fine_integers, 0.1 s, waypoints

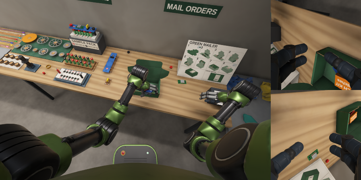R 437 -450 172, 31 56 -77, 16 77 62, 44, tips 0 -30 145, 12 31 146, -12 31 147. L 493 -121 145, -7 -66 -75, 6 74 -67, 28, tips 0 23 145, 12 -22 146, -12 -23 146. Base. Head 0 60. Camera 100 -2 878, 50 0 -87, 0 -100 0
43737,-45044,17171,3678,27212,9172,4364,0,-2998,14491,1152,3078,14616,-1152,3075,14653,49314,-12139,14515,-1260,-28899,11019,2839,0,2307,14490,1152,-2230,14587,-1151,-2254,14611,0,0,0,8,10498

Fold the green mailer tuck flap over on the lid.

55726,-32034,19171,10806,21246,15627,4578,0,-3198,14491,1152,3078,14716,-1151,3175,14653,59302,3869,17515,13055,-21774,16446,3212,0,2543,14554,1152,-2419,14615,-1152,-2349,14646,-38,-19,-2,114,10479
